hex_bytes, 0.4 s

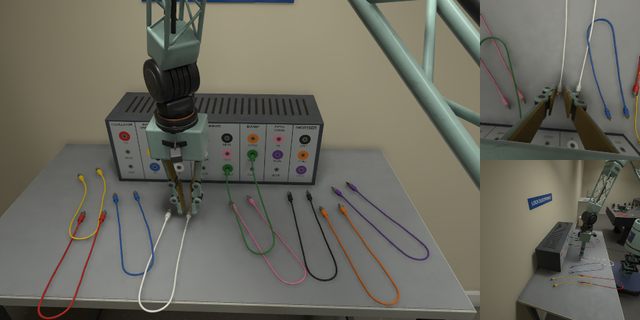R -131 573 672, 1 100 5, -100 0 8, 22. Base. Camera 619, 0 55 84, 100 0 0

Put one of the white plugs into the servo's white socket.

80F7FF8E3800800800DFA800800800
